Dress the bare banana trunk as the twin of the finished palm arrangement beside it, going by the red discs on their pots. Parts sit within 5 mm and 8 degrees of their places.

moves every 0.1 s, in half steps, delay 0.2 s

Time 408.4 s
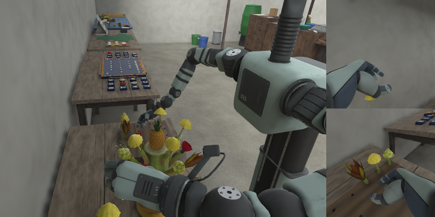C529 R470679528452561437440530574017t513519604i513560605m505536562r492534555e545586549 L482579326452551572584549522016t513481604i513441605m506464562r491467555e595559310

R442502574532524507500
R439508549528520507500
R445518523521518503500
R455526501511510501500
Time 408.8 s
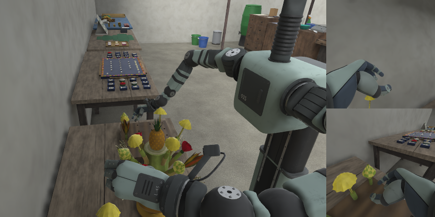C529 R458681547440571463454507588017t513519604i513560605m505536562r492534555e538591544 L482579326452551572584549522016t513481604i513441605m506464562r491467555e595559310

R465532490
R477528487
R485520490
R494510495
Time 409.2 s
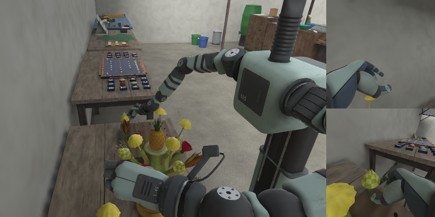C529 R448687548438573472459500591017t513519604i513560605m505536562r492534555e531598535 L482579326452551572584549522016t513481604i513441605m506464562r491467555e595559310

hold
hold
hold
hold
Rt500503500i500497500
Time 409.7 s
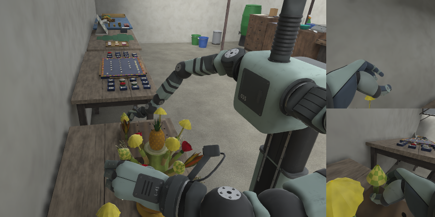C529 R447689547438573472459500591016t513520604i513560605m505536562r492534555e530600533 L482579326452551572584549522016t513481604i513441605m506464562r491467555e595559310

Ri500498500
Rt500508499i500493499m500500498r500500499
Rt500502500i500498500m500501500r500500501
Rt500504500i500496500m500500501
Rt500502500i500497500m500500501r500500501
Rt500503500
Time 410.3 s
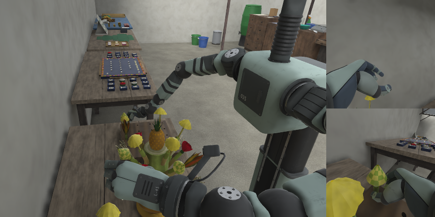C529 R447689547438573472459500591009t513524604i513556605m505537561r492534555e530600533 L482579326452551572584549522016t513481604i513441605m506464562r491467555e595559310

Rt500504500i500496500
Ri500497500
Rt500504500i500497500
Rt500501500i500499500
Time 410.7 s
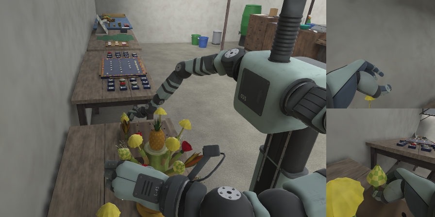C529 R447689547438573472459500591005t513527604i513552605m505536562r492534556e530600533 L482579326452551572584549522016t513481604i513441605m506464562r491467555e595559310

Rt500505498i500495498m500500499r500500498
Rt500509497i501491497m500500497
R502496501r500500497
R502480501t501509497i502491497m500500497
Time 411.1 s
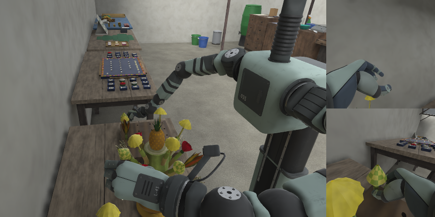C529 R447689547438573472459500591003t513529604i513551605m505537562r492534555e530600533 L482579326452551572584549522016t513481604i513441605m506464562r491467555e595559310

R502462501m500500497r500500498
R504446502r500500498
R513438500499496502500m500500497r500500498
R545444495498484504500
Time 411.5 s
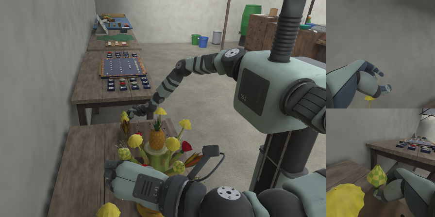C529 R447684547438573472459500591002t513530604i514550605m505537558r492534552e531594538 L482579326452551572584549522016t513481604i513441605m506464562r491467555e595559310

R575456487496472503500m500500497r500500498
R589462467492464503500
R588464445490458506500
R576464423487454509500m500501498r500501498
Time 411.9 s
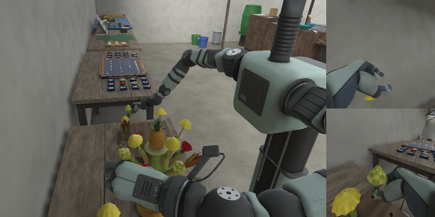C529 R458673544441572462447501585001t513530604i514550605m505537555r492534550e544584549 L482579326452551572584549522016t513481604i513441605m506464562r491467555e595559310

R560464411486454511500
R548464403485454513500
R540464397484456515500
R535462395484458515500i500492498r500501499
